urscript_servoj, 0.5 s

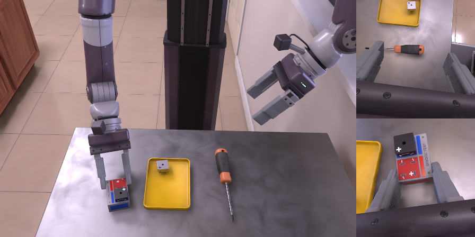R joints 4 67 62 37 -30 -34 -171, 558 -163 25, 68 23 -70, 32 -95 0, 49. L joints 17 55 8 104 68 44 9, 450 156 205, 9 -64 -76, -99 -2 -10, 94. Torso joints 938. Camera 1011 16 660, -74 -5 -67, -8 100 1
servoj([0.0718, 1.1660, 1.0890, 0.6472, -0.5214, -0.5883, -2.9764]) # right
rq_move(121) # right
servoj([0.2926, 0.9656, 0.1386, 1.8117, 1.1861, 0.7686, 0.1592]) # left
rq_move(0) # left
set_torso([0.938])

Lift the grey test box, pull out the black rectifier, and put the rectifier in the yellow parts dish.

servoj([0.1567, 1.0881, 1.0128, 0.7794, -0.9476, -0.6308, -2.8495]) # right
rq_move(148) # right
servoj([0.2596, 0.9719, 0.1357, 1.7994, 1.1993, 0.7712, 0.1805]) # left
